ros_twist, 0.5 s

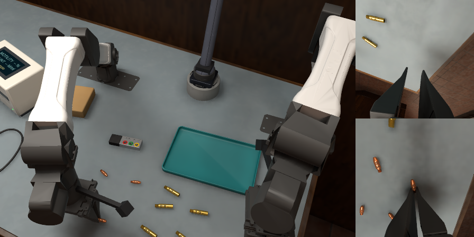R 497 -75 22, 1 1 -100, 99 16 1, 6. L 409 249 111, 21 -3 -98, -19 98 -7, 26. Camera 740 208 736, -61 -24 -75, -38 93 1

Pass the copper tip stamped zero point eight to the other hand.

right_twist: {linear: {x: -0.060, y: 0.021, z: 0.242}, angular: {x: 0.35, y: -0.34, z: 0.35}}
right_gripper: {position: 0.000}
left_twist: {linear: {x: 0.008, y: -0.225, z: 0.080}, angular: {x: -0.83, y: -0.73, z: 0.68}}
left_gripper: {position: 0.026}
